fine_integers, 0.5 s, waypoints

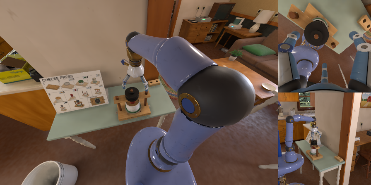R 423 92 309, 8 0 -100, 23 -97 2, 140, tips 0 -78 147, 67 39 146, -67 39 147. Base. Camera 16 139 717, 63 -10 -77, -16 -99 0
42338,9205,30922,31033,3646,1305,13971,0,-7812,14677,6716,3896,14641,-6739,3890,14662,0,0,0

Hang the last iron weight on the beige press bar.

43383,1002,34935,30942,342,4714,13978,0,-7741,14678,6742,3922,14630,-6744,3919,14616,6,2,0
